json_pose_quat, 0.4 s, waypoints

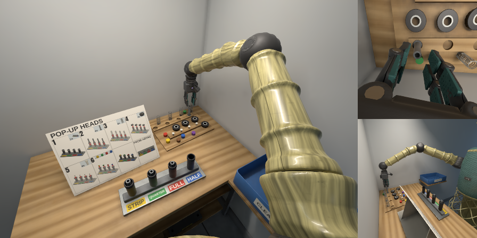R 941 -447 133, 0 0 -100, 12 99 0, 36. Base. Camera 130 -33 711, 72 -30 -63, -38 -93 0
{"arm": {"position": [0.941, -0.447, 0.133], "rotation": [0.001, -0.062, -0.998, 0.002], "gripper": 0.036}, "base": [0.000, 0.000, 0.000]}

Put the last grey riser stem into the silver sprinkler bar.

{"arm": {"position": [0.942, -0.446, 0.107], "rotation": [0.000, -0.062, -0.998, 0.002]}}
